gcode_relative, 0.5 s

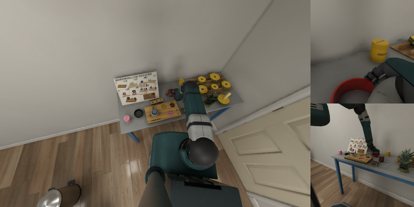R 713 59 889, 33 47 -82, 82 -58 0, 72, tips 15 -12 123, 15 106 124, 6 43 74. Base. Camera 6 180 1871, 48 5 -87, 10 -100 0

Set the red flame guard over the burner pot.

G91 G1 X0.6 Y0.2 Z-0.2 A0.0 B0.0 C0.2 S48.3
M100 (thumb) 0.2 10.0 1.8
M100 (index) 0.7 -7.7 1.6
